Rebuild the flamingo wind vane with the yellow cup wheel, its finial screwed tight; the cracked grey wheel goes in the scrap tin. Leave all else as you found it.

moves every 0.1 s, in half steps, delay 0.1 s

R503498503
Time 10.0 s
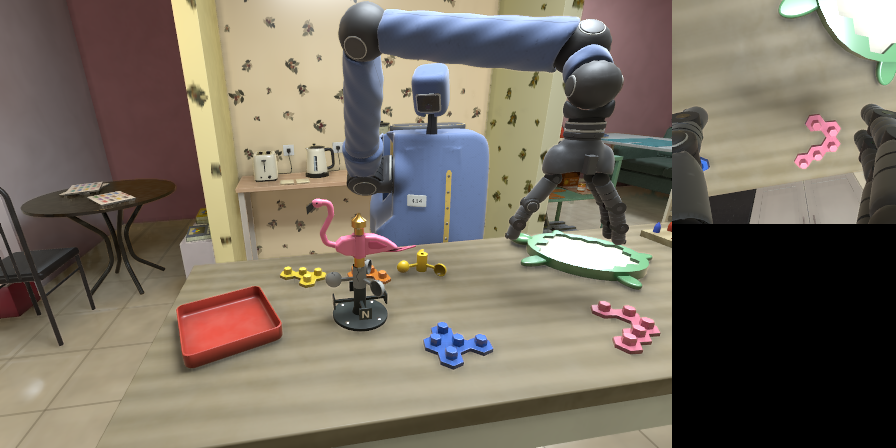C520 R609565408500600501599500487152t500408677i515590678m485590678e518465474

R503494501
R503486501e503492497
R502476504e503480497
R502464504e502468495
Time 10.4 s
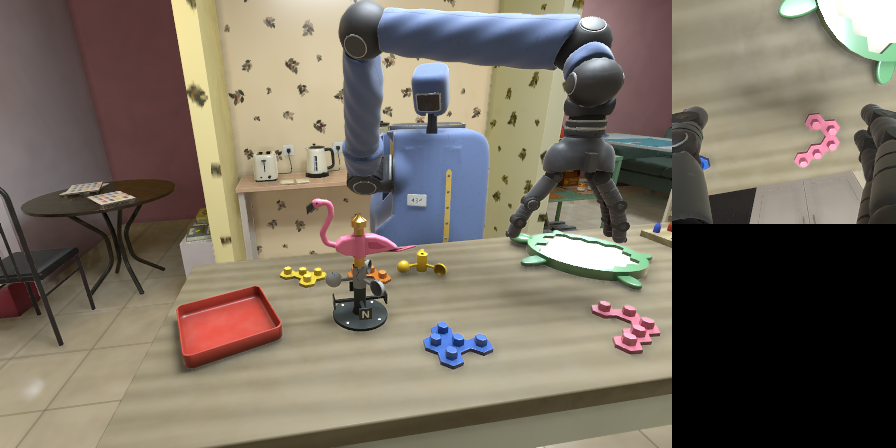C520 R609563408500600501599500487152t500408677i515590678m485590678e518464474

R503456503e503462497
R503446501e504456500
R503448503e504458500
R503454503e503462497
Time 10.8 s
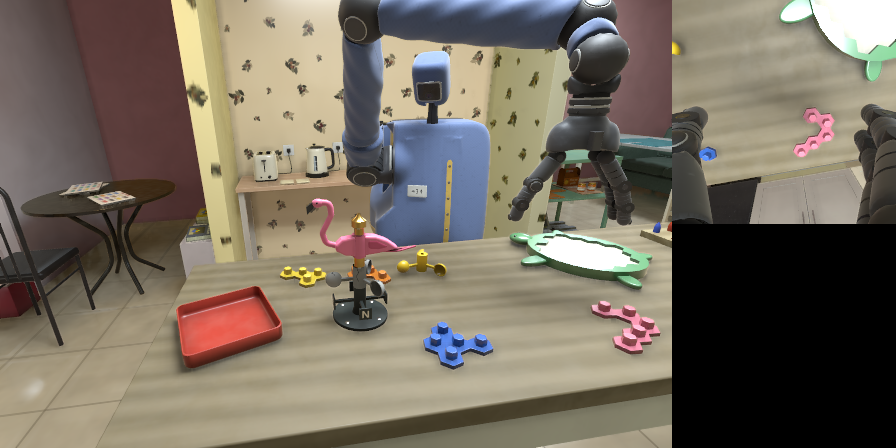C520 R609553408500600501599500487152t500408677i515590678m485590678e519456474

R503458503e502462495
R503456501e502460495
R501454502e503460497
R502458504e503462497
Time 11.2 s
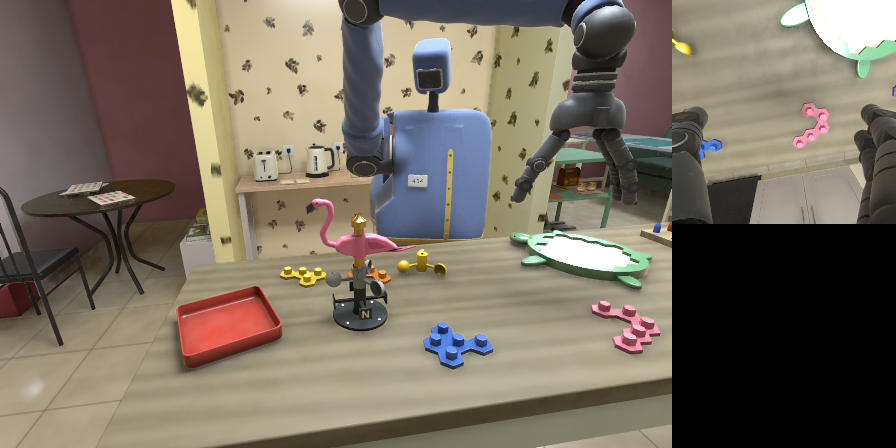C520 R609544408500600501599500487152t500408677i515590678m485590678e519446475

R503456503e503462497
R503454503e503460497
R503456503e502462495
R503458503e502462495
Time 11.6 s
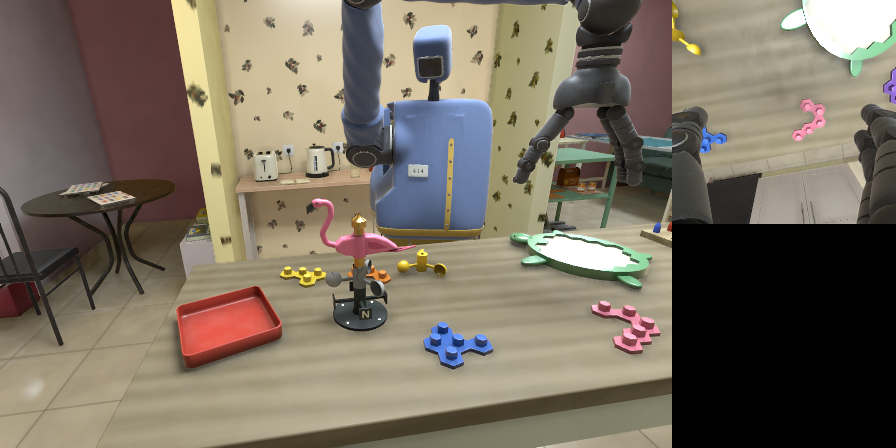C520 R609535408500600501599500487152t500408677i515590678m485590678e519438475

R503458501e502462495
R503454501e503460497
R503454503e503460497
R503456503e503460497
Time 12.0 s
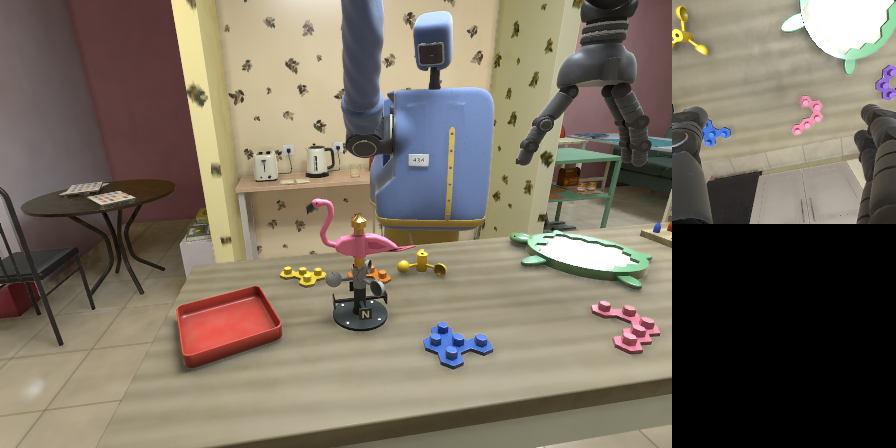C520 R609526408500600501599500487152t500408677i515590678m485590678e519429475

R503456503e503460497
R503456503e502462495
R503462503e501464493
R502472504e500468491
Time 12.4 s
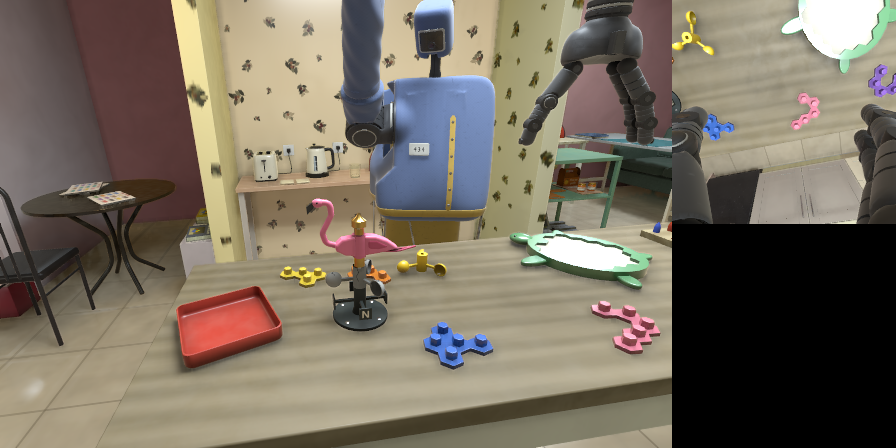C520 R609517408500600501599500487152t500408677i515590678m485590678e519420475

R501482502e501482493
R503492501
hold
hold
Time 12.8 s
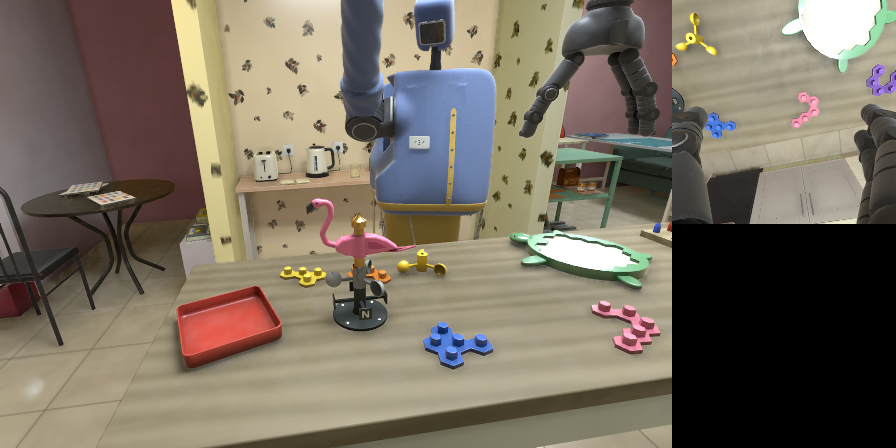C520 R609515408500600501599500487152t500408677i515590678m485590678e518415474

hold
hold
R478498501498510501500t500507500i500493500m500493500e486496504
R453500497498520501500t500512500i500488500m500488500e471486518
R431498494498530501500t500511500i500489500m500489500e453490517
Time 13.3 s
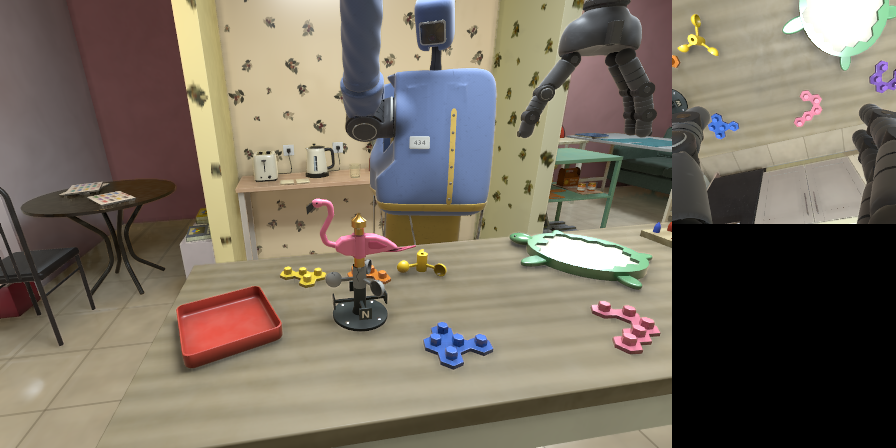C520 R606515408500600500598500482150t500413677i515586679m485586679e517414475

R421500494500536500500t500509499i500490499m500490499e442502507
R420500492500538500500t500507499i500489499m500489499
R422502493500538500500t500506500i500489500m500489500
R427500494500538500500t500506500i500488500m500488500
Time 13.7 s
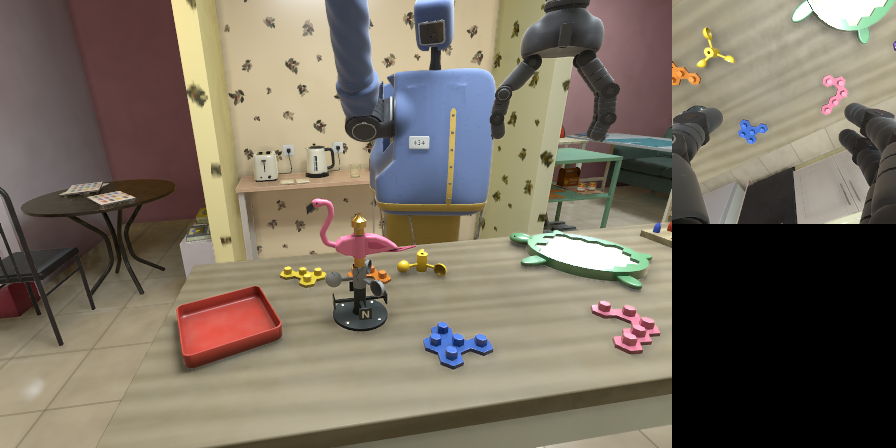C520 R589516406500600500591500458123t500425676i515570678m485570678e505414477

R429500495501538502500t500507500i500488500m500488500e456498514
R431500494501538502500t500508500i500488500m500488500e468486526
R434498495498538501500t500508500i500488500m500488500e463492521
R432500496498536501500t500509500i500488500m500488500e454508510
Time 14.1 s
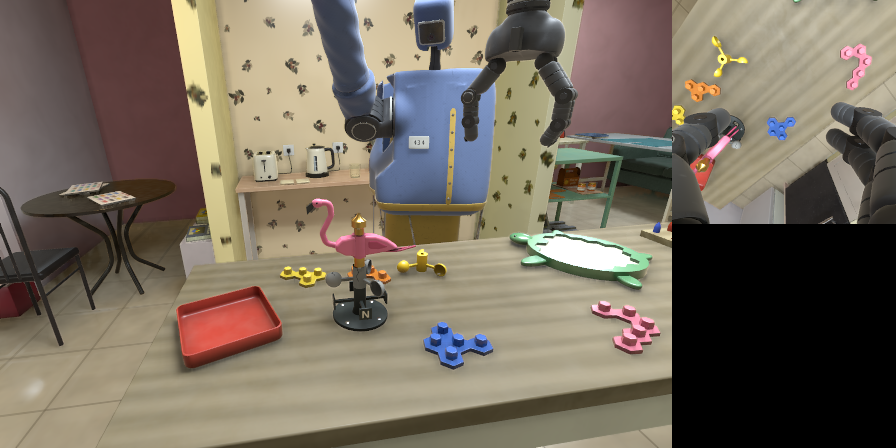C520 R574516404500600500575500434100t500433677i515556678m485556678e494413480

R429500493500536500500t500509500i500488500m500488500e451514504
R430500492501538502500t500509500i500488500m500488500
R433500493501538502500t500509500i500488500m500488500
R434500495500538500500t500510500i500488500m500488500e459508512
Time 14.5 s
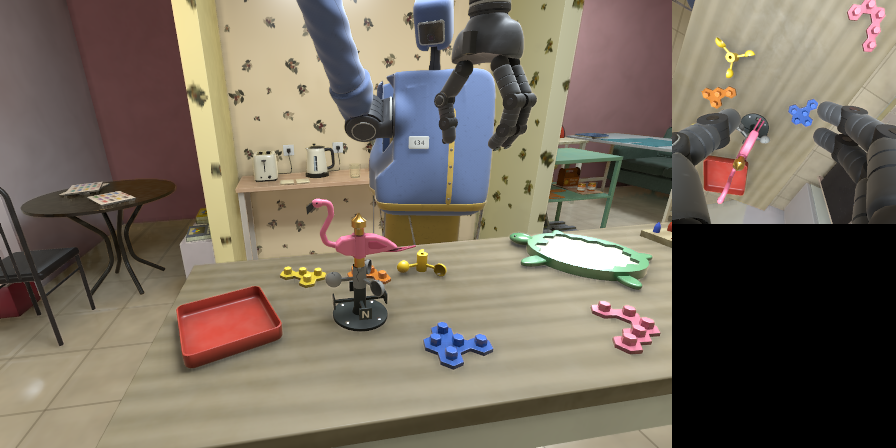C520 R559517402500600500554500416075t500444677i515542678m485542678e483415483

R434500495500538500500t500511500i500488500m500488500e470492525
R434498495498538501500t500512500i500495500m500495500e473494523
R435498497499538503500t500512500i500495500m500495500e466506513
R431500494501538502500t500512500i500497500m500497500e459516507
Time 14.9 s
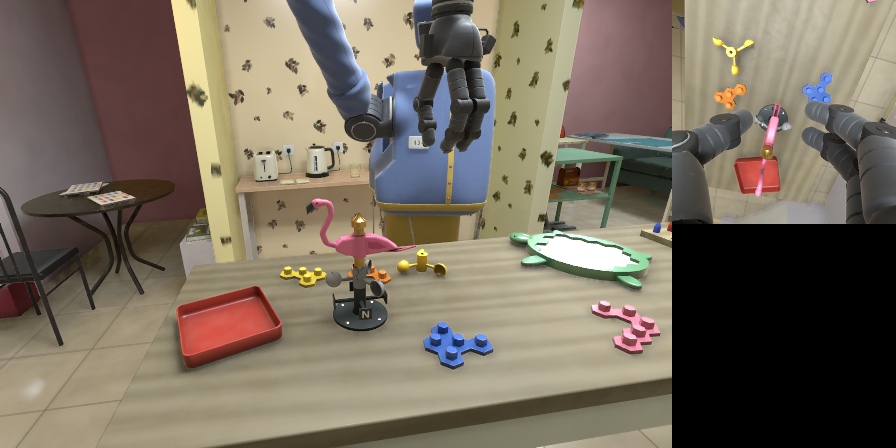C520 R544517400500600500529500404050t500458677i515531678m485531678e475415488

R429500493500538500500i500499500m500499500e459516506
R429502493500538500500t500507498i500493498m500493498e458518508
R429502493500538500500t500503500i500499500m500499500e459518507
R427504494501538502500t500506499i500496499m500496499e461520507
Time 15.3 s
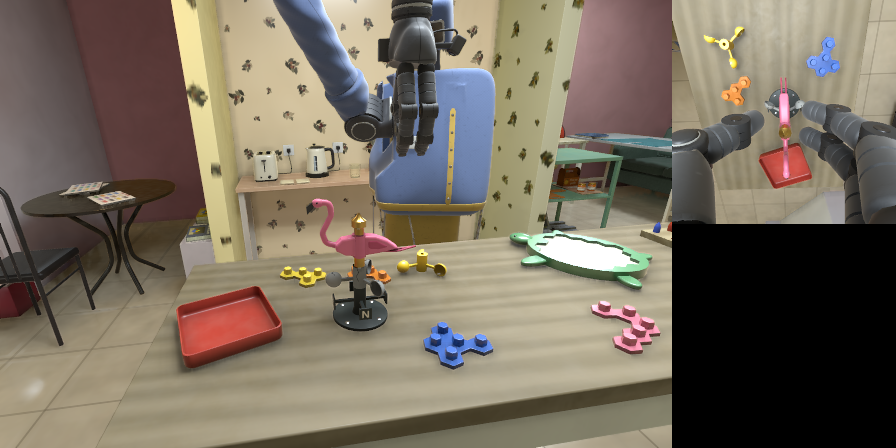C520 R528518398501600500502500400035t500469676i515526677m485526677e466418490

R427506494499538503500t500513497i500492498m500492498e461522507
R427514494499536503500t500501500i500500501m500500501e459526506
R428522495500534500500i500504501m500504501e460526503
R446530496500530500500t500494502e463528497
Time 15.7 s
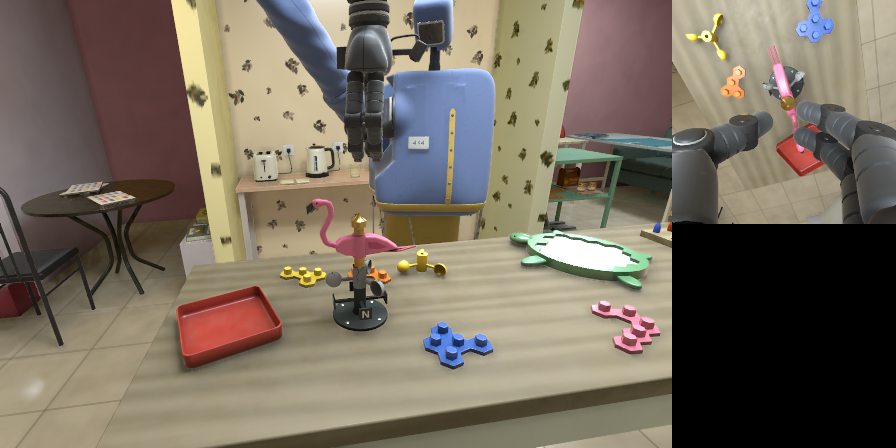C520 R512521397500600500474500403025t500475675i515523677m485523677e458422492

R468532497500524500500
R488520499499512503500
hold
hold
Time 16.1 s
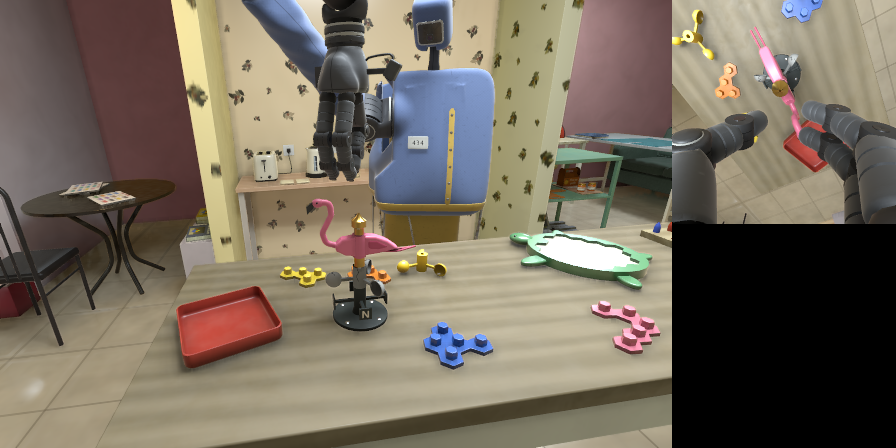C520 R505526395500600500461500408033t500471676i515527678m485527678e452426492

R504496505
R502498504500500500500
hold
R503496503
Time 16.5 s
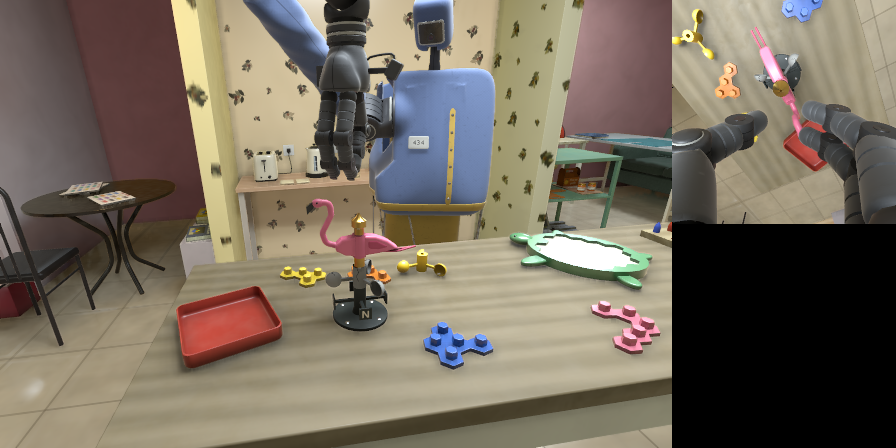C520 R505526396500600500461500408033t500471676i515527678m485527678e452426492

hold
hold
hold
hold
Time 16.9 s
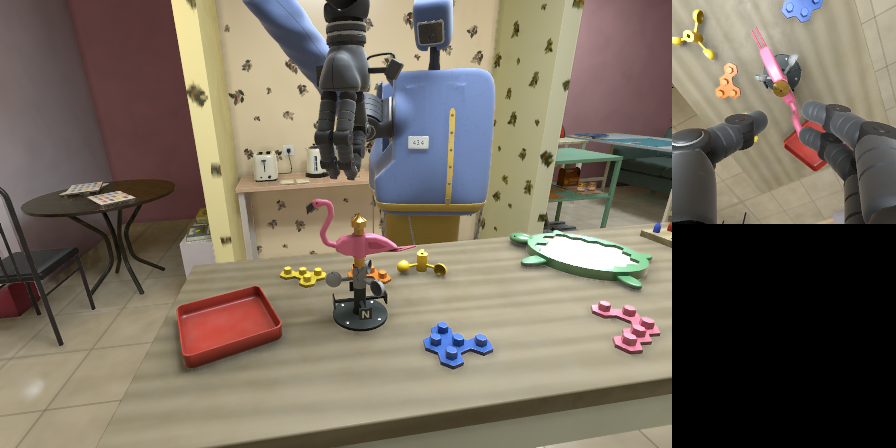C520 R506526396500600500461500408033t500471676i515527678m485527678e452426492

hold
R515508504
R527520506
R528532505
R521536504
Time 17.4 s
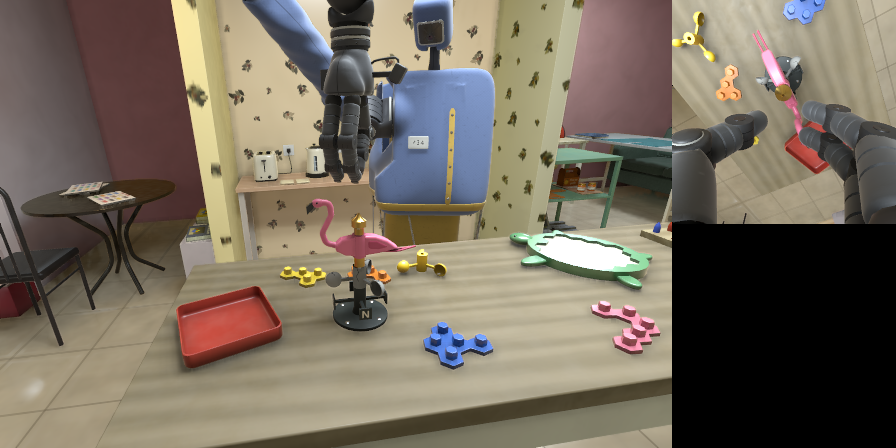C520 R508528396500600500461500408034t500471676i515527678m485527678e452427491

R511542504e491522484
R504544505e490522487
R502536504
R502526504
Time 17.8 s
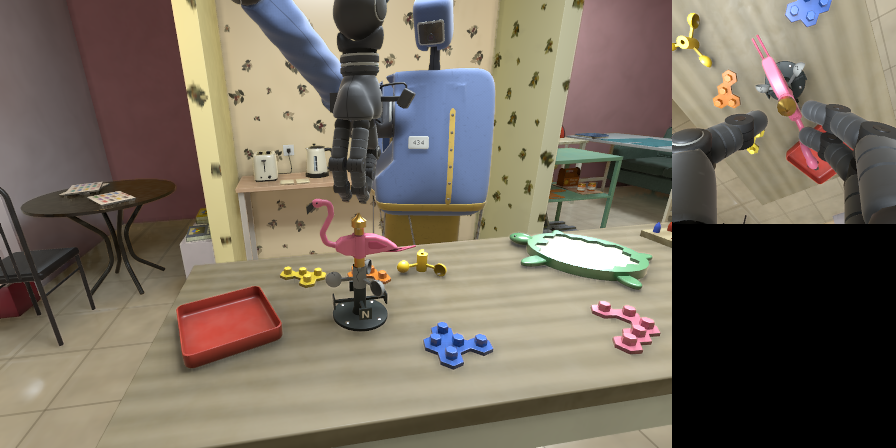C520 R510537397500600500461500408034t500471676i515527678m485527678e451431488

R503514503
hold
hold
hold
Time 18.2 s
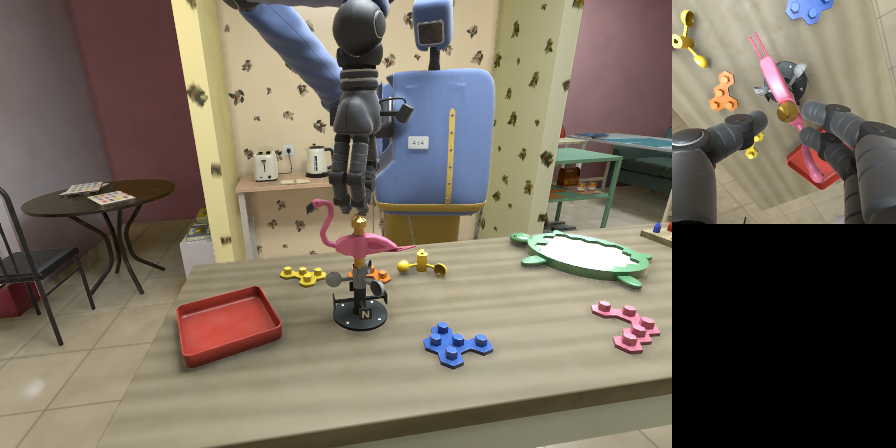C520 R510542397500600500461500408034t500471676i515527678m485527678e450433487

hold
hold
R503496501
hold
R505496502
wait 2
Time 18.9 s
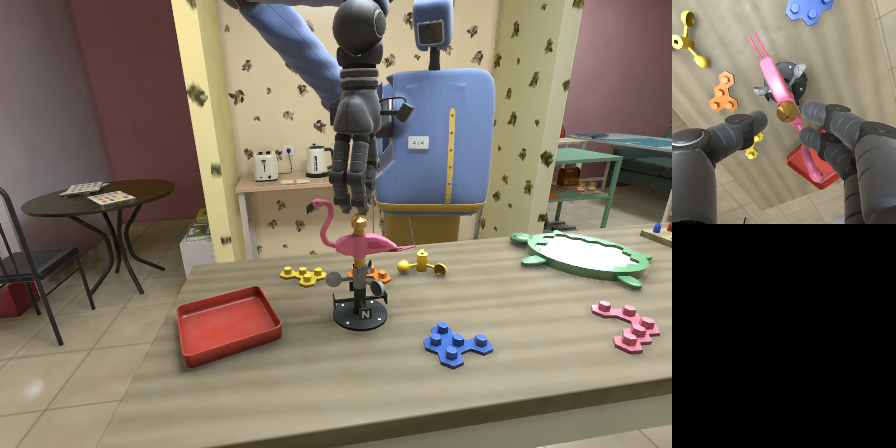C520 R510541397500600500461500408034t500471676i515527678m485527678e450433487

hold
R502516504
R500534504
R499540503
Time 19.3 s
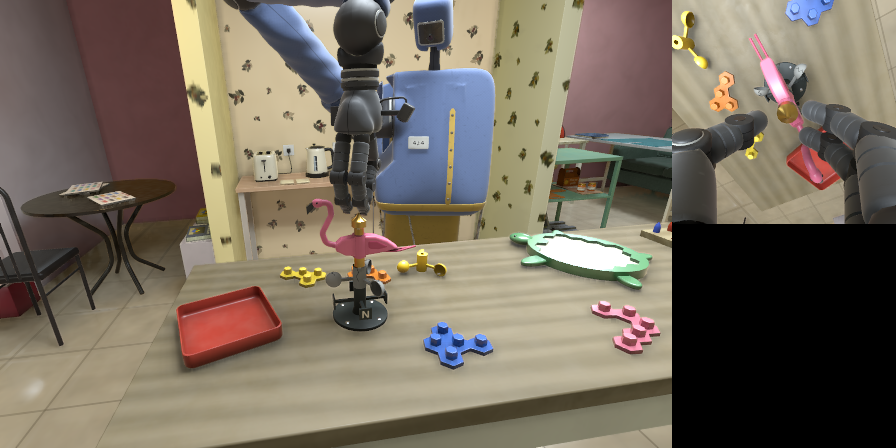C520 R510542397500600500461500408034t500471676i515527678m485527678e449434486

R503532501t500504500i500496500m500496500e495516489
R503518503
Rt500505500i500496500m500496500
Rt500504500i500496500m500496500
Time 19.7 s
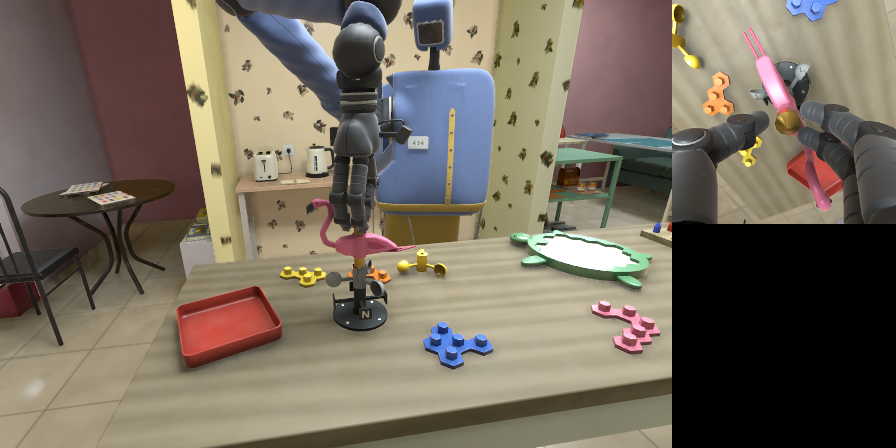C520 R510550397500600501461501408028t500474676i515525678m485525678e448437485

Rt500504500i500496500m500496500
Rt500504500i500496500m500501500
Rt500504500i500501500m500501500
Rt500504500i500501500m500501500
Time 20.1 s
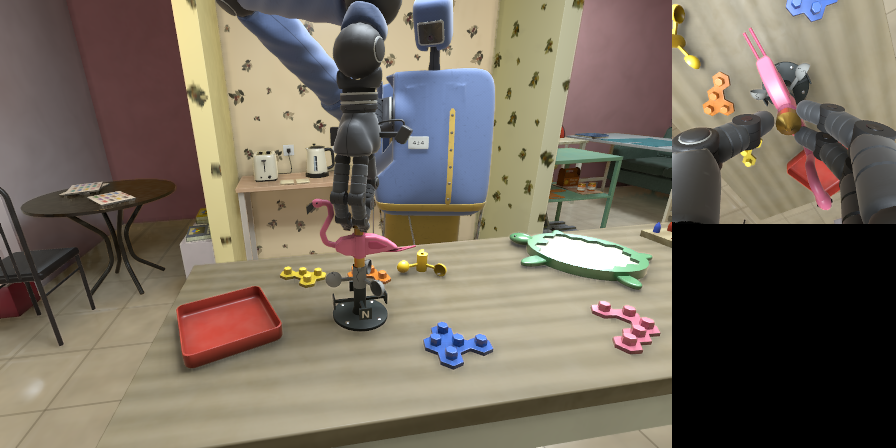C520 R510550397500600500461500408021t500479676i515522678m485523678e448437485

Rt500503499i500496499m500496499
R503496501500494500500t500509496i500490497m500491497
R501496502500460500500t500513494i500486495m500487496
R501496502500422500500t500516493i500485495m500487496e511486504
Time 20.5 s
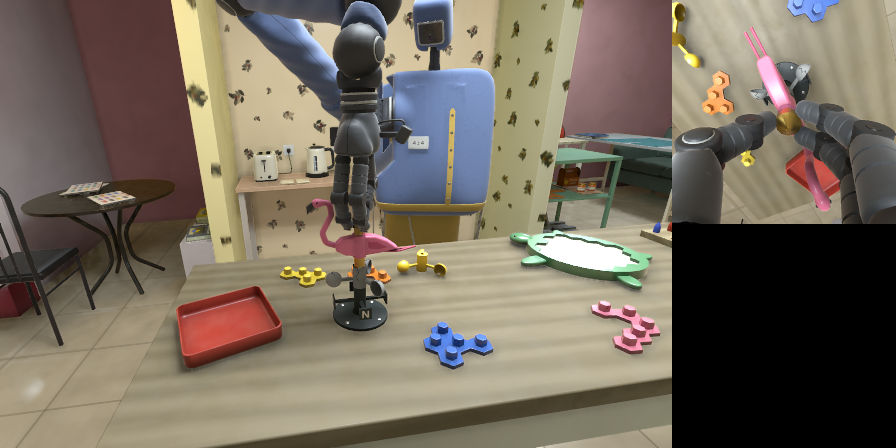C520 R510550397500600500466500406017t500481676i515521678m485521677e448437485

R499496503500404500500t500519491i500484494m500487495
R499496503501400502500t500521490i500483494m500485495e518476505
R498496501499398503500t500524488i500481493m500482493
R500494500498398501500t500525487i500480492m500481492e520476506
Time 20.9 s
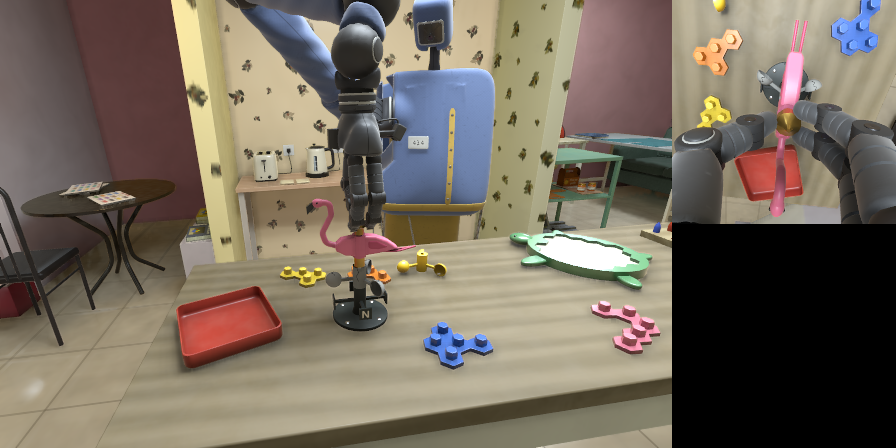C520 R509550397500600500533501406014t500482676i515518677m485520677e451433486

R500494500500400500500i500481492
R499494498500400500500e524476505
R501494497501400502500
R501494497499398503500e528476505
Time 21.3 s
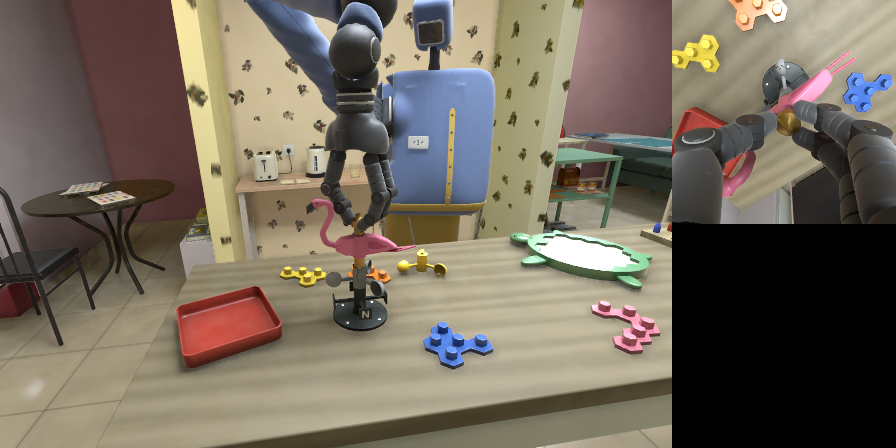C520 R509550396500600500587500452014t500482675i515518677m485520677e455427488

R503494497500396500500
R503494497500396500500e531476506
R503494497499396503500
R505494498499396503500e538472502
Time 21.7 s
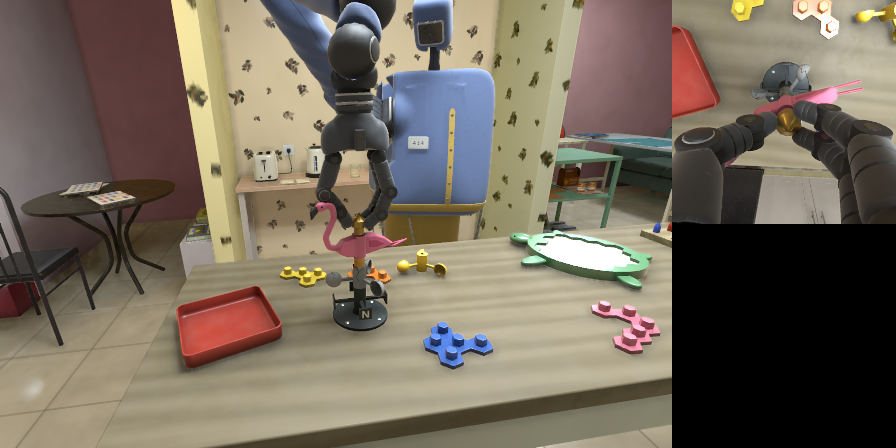C520 R508550396500600500597500524014t500482675i515518677m485520677e461422490

R505494498498398501500
R507494497498398501500e520488500
R508494499498398501500e511498495
R508494499501400502500e506502493
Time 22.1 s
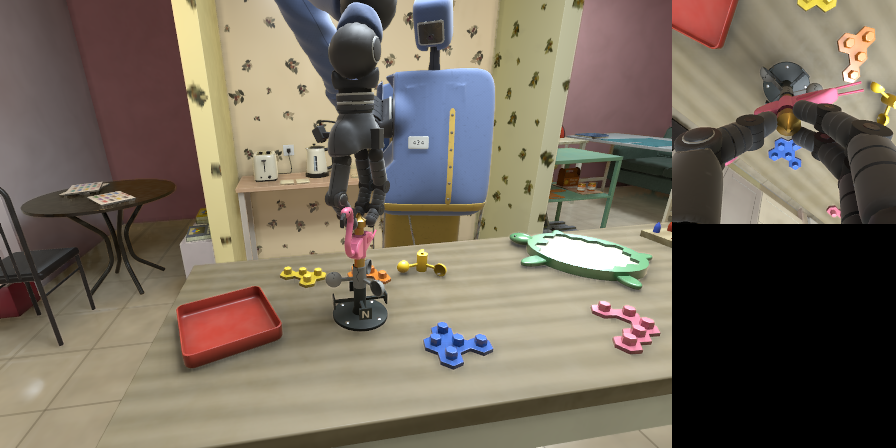C520 R509550395500600500555500584014t500482675i515518677m485520677e467416491

R509494500501400502500e501504493
R509494500498400501500e500504496
R510494502498400501500e498502496
R510494502498400501500e500504496
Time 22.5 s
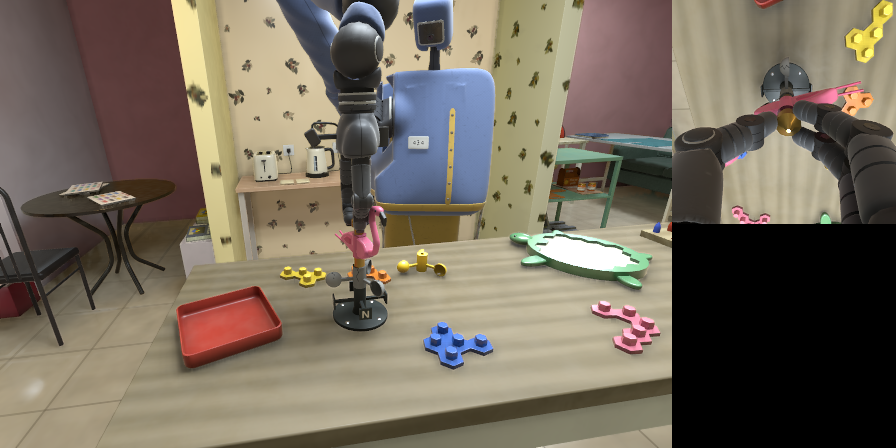C520 R509550395500600500485500599014t500482675i515518677m485520677e468416491

R508494503500400500500e500504496
R509494505500400500500e498504496
R509494505500400500500e497504497
R507494506500400500500e497504497
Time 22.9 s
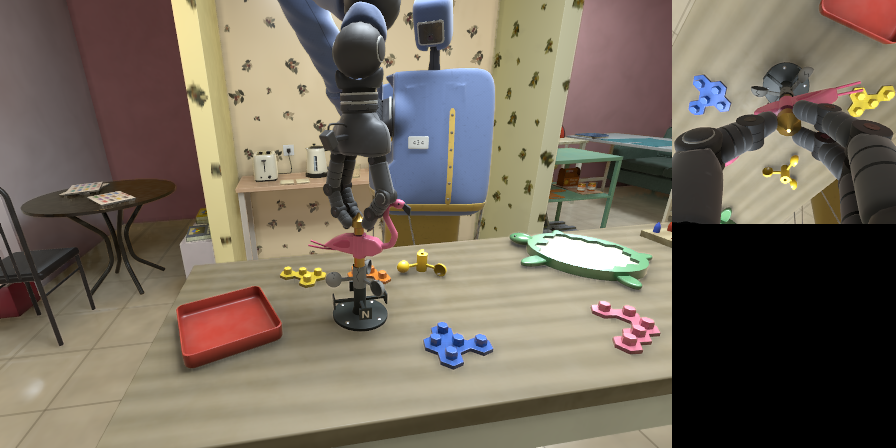C520 R510550395500600500423500564014t500483675i515518677m485520677e469416491

R507494506498400501500e497504497
R505494506498400501500e495504498
R505494506500400500500e495504498
R503494507500400500500e495506498
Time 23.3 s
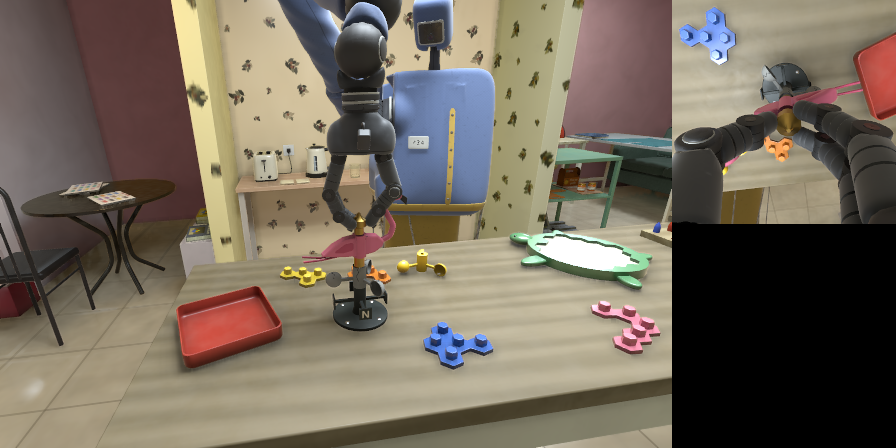C520 R511550396500600500401500488014t500483675i515518677m485520677e469415491

R503494507500400500500e495504498
R502494505500406500500e495506498
R502494505500440500500
R503494503500476500500
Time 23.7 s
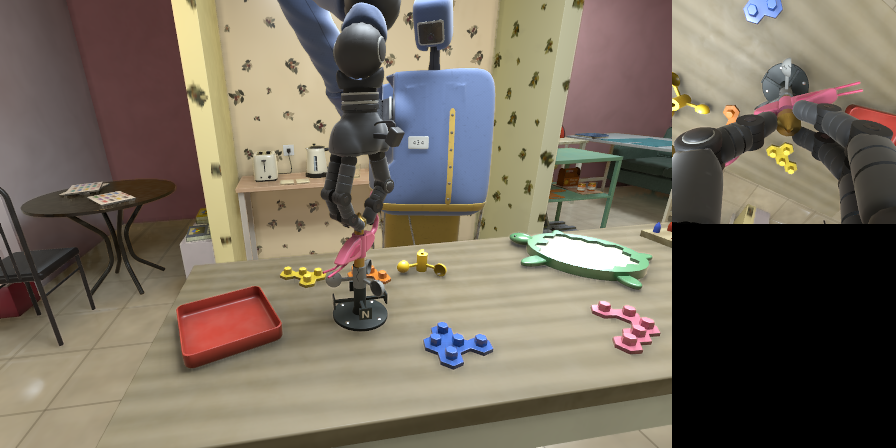C520 R510550396500600500424500435014t500483675i515518677m485520677e468415492

R503494503
hold
Rt500519491i500485494m500486495
Rt500507498i500495499m500495499e487512491
Rt500499500i500501500m500501500e480518489
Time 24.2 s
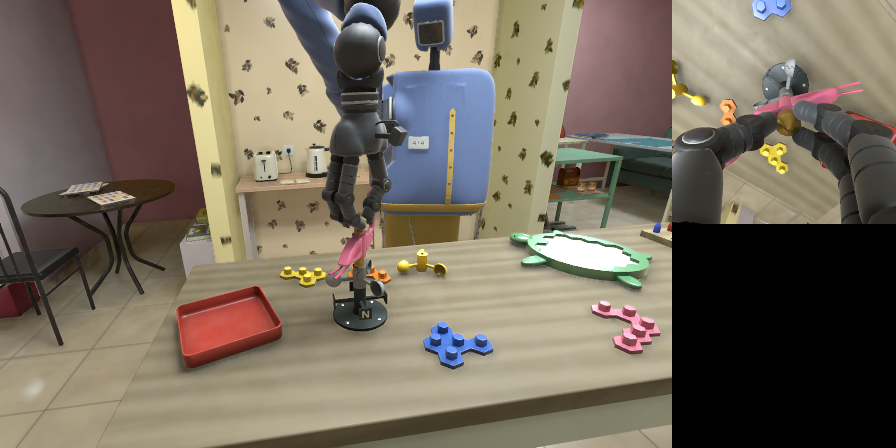C520 R510550396500600500427500431014t500482675i515518677m485520677e468415492

R501494502t500498500i500502500m500502500e480522489
R501496502500502500500t500497499i500503499m500503499e480522489
Re480522489
R502498504500506500500e474526486
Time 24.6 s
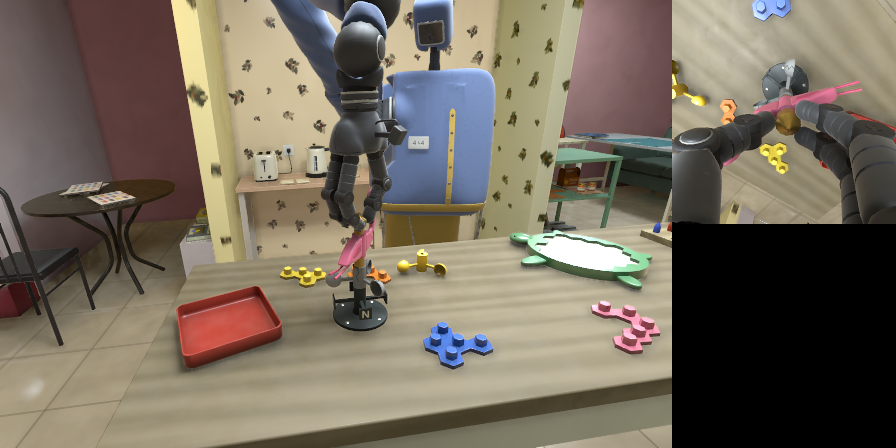C520 R510549396500600500427500432020t500479676i515521678m485523677e464418491

R503498503500540500500i500501500m500499500e455550479
R503498501500580500500
R500500500500600500500
R504498500500604500500
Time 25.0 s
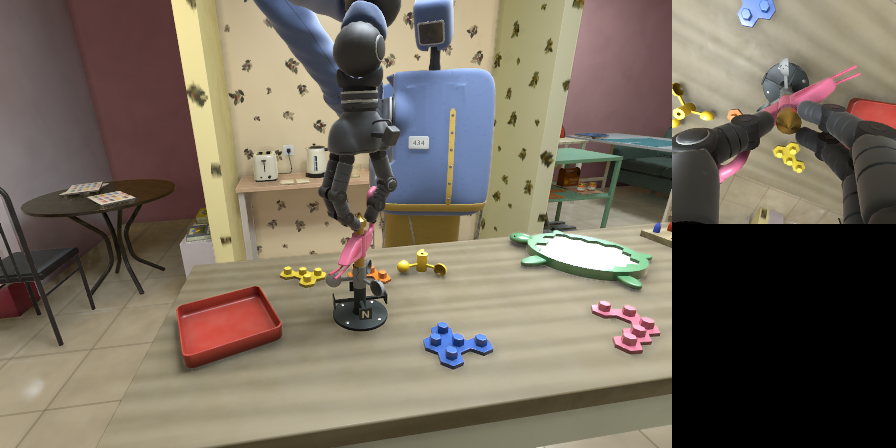C520 R510549396500600500411500455022t500478675i515523677m485523677e457426489

R506496499500604500500
R504498500500604500500
R503498501500604500500e483528486
R503498501500604500500t500499500
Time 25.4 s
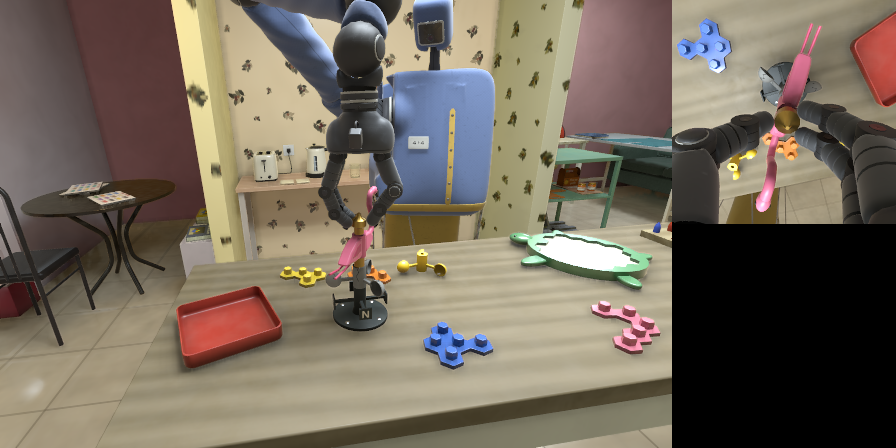C520 R510549396500600500404500529022t500478675i515523677m485523677e451432486

R502496499500602500500
R500498500500602500500e483530488
R500498500500604500500
R501496502500602500500
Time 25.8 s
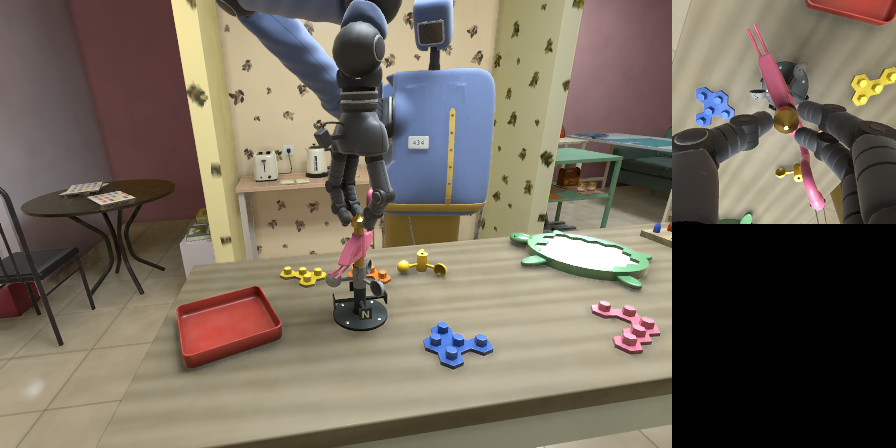C520 R510549395500600500449500586023t500477675i515523677m485523677e448438484

R501498502500600500500e484526490
R501498502500600500500
R502498504500600500500e488522492
R502498504500598500500t500499501m500501501
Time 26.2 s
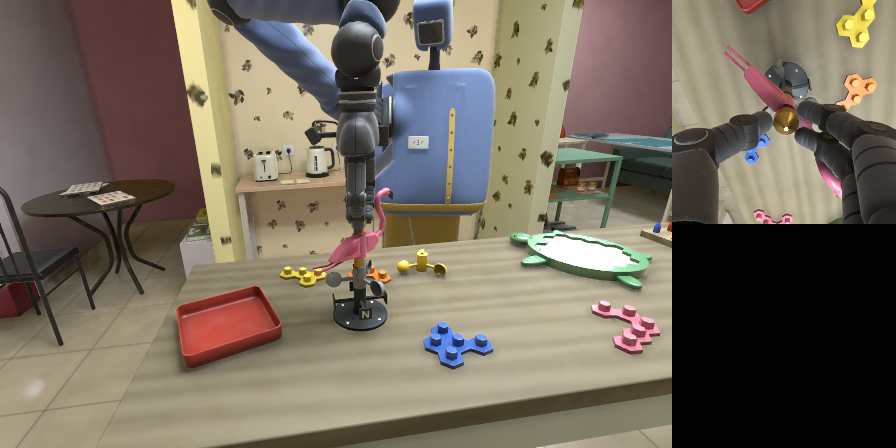C520 R509549395500600500521500598023t500477675i515523677m485523677e445442482

R502496504500598500500
R502498504500600500500e490524492
R502498504500600500500t500499500i500501501
R502496504500598500500t500499500
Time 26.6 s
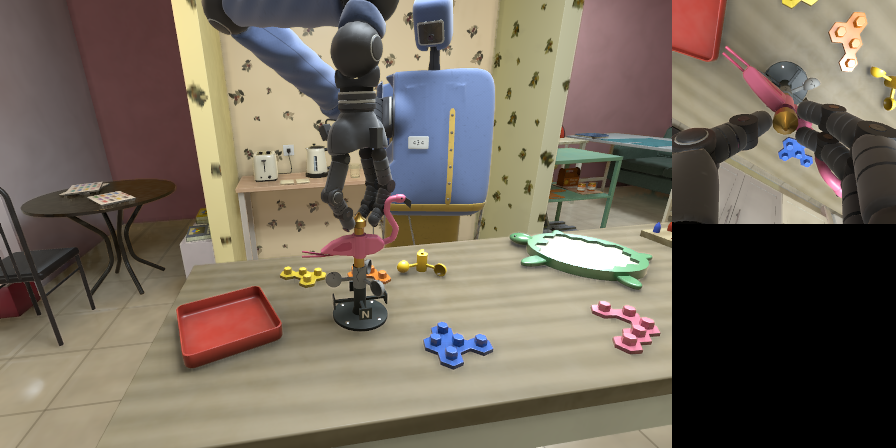C520 R509550395500600500580500560025t500476676i515523677m485524678e442447481

R502496505500596500500i500501501m500501500e490520493
R502498505500594500500t500499500i500501500e497508497
R502498505500594500500e505488502
R504498505500596500500
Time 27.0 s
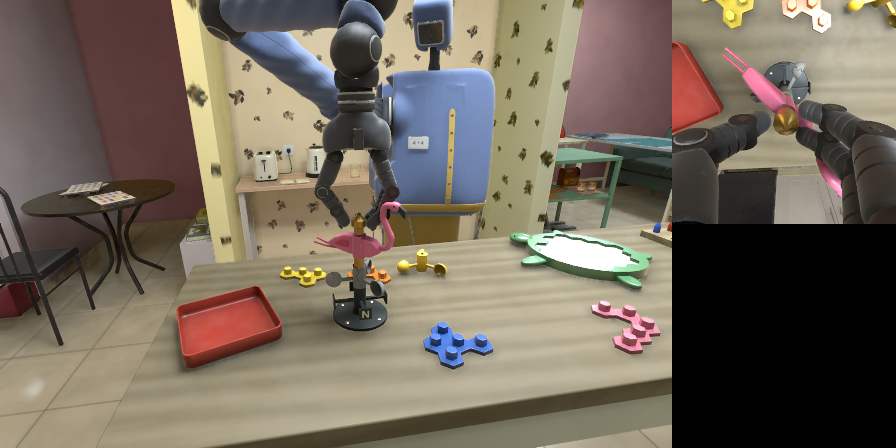C520 R509549396500600500600500494027t500475676i515524678m485524678e441449480

R504496505498596501500e496510495
R503498503500594500500
R503496503499594498500e503494503
R504498505499594498500e506488504
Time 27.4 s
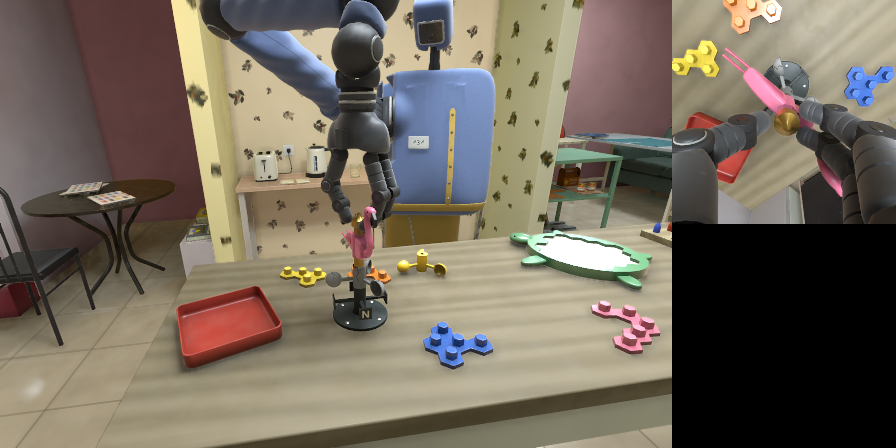C520 R509549396500600500573500432028t500474676i515525678m485525678e441450480

R505494506500596500500
R506496504500598500500e494520492
R504498500500600500500
R505498502500594500500t500502500i500497500m500497500e494520492
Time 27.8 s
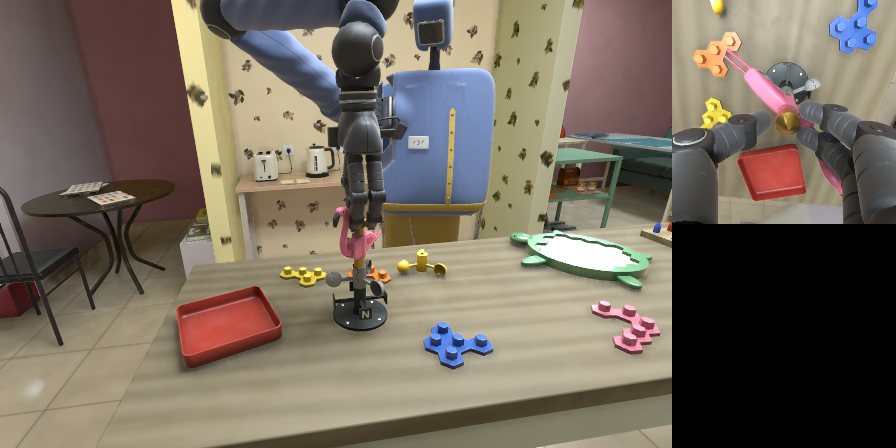C520 R509549397500600500512500401028t500474676i515525678m485525678e441449481

R503498503500562500500t500504500i500496500m500496500e497506497
R503496503498526501500i500496500m500496500e503492501
Rt500504500i500496500m500496500
R504496505500500500500t500504500i500501500m500496500
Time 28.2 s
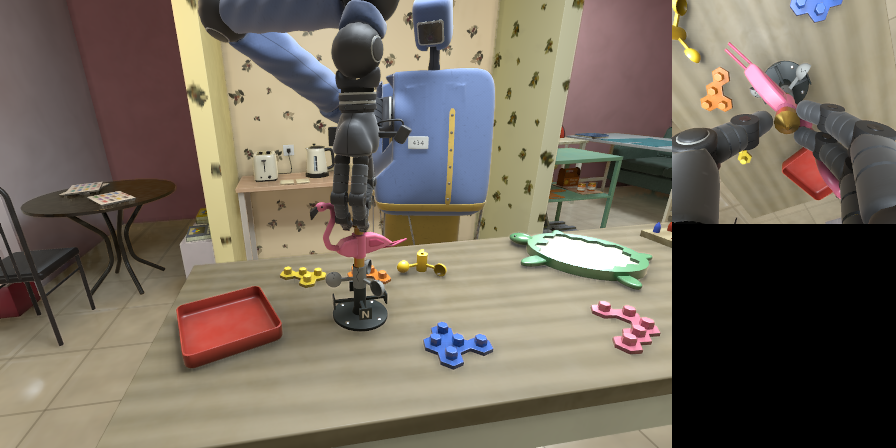C520 R509549396500600500466500406021t500478676i515522678m485521678e441450480

R503498503m500501500
Rt500501500i500498499m500498499
R503498503500496500500t500503499i500494499m500495499e503496501
R501498502500464500500i500495499m500495499e510480507
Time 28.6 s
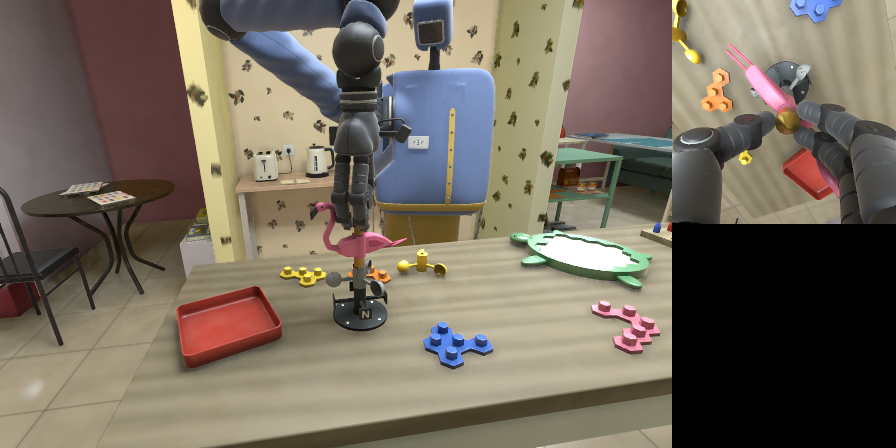C520 R510549397500600501466500406019t500480676i515522678m485521678e441450480

R501498502500426500500
R501496502500404500500t500505498i500495499m500496499e508482507
R499498503500400500500t500506497m500495498
R500498500500400500500t500507497i500494498m500494498e511482506
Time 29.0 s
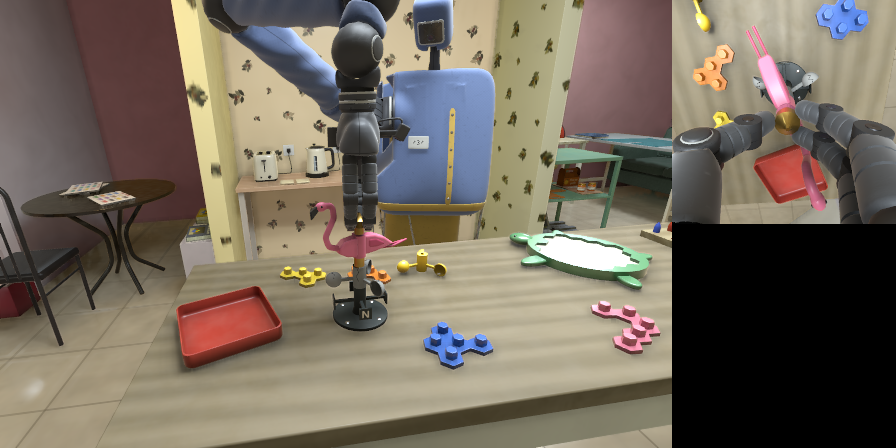C520 R509549397500600501519501402017t500480676i515520678m485519678e443444482

R500496500498400501500t500508497i500493498m500493498
R502496499499400503500e513480505
R502496499501400502500
R501496497501400502500e516480502
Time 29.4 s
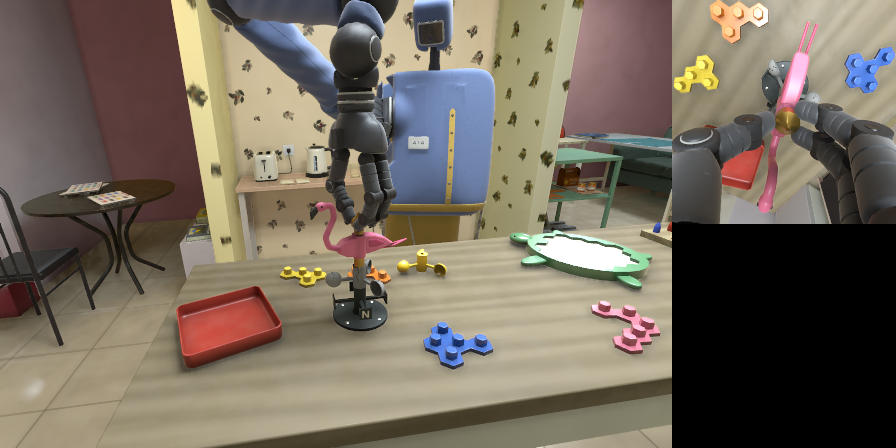C520 R509549396500600500573500432016t500480676i515520678m485519678e445441484

R501496497500400500500
R504496498500400500500e518478505
R504496498500400500500
R504496498498400501500
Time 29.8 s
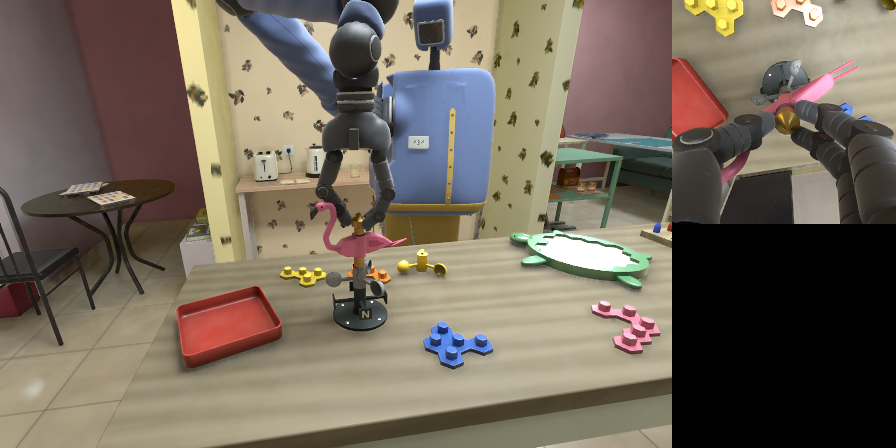C520 R509549396500600500600500498016t500480676i515520678m485519678e449436485

R505496498498398501500e521478504
R505496498499398503500
R508496499499396503500
R508496499500396500500e524476505
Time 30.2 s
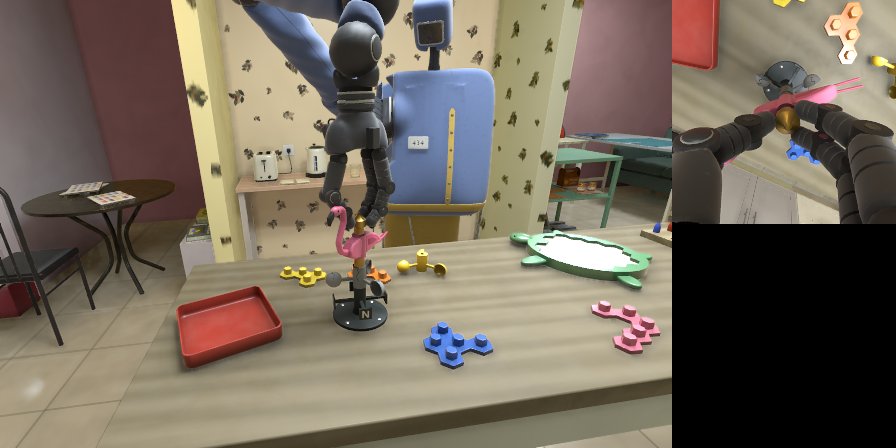C520 R509549395500600500576500566016t500480676i515520678m485519678e453430486

R506496499500396500500e527472506
R507496501498394501500
R508496503498394501500e527476506
R508496503500394500500
